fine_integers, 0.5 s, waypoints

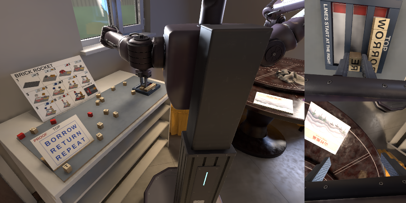R 399 -467 279, 0 0 -100, 0 100 0, 110. L 555 241 58, -1 0 -100, -58 -82 0, 25. Base. Camera -506 201 582, 84 -2 -53, -3 -100 -1
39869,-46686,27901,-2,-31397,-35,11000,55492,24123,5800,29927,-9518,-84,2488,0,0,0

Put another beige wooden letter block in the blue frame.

39877,-46690,27868,-1,-31405,-20,11000,55249,24342,4728,29926,-9518,-75,0,-1,1,4
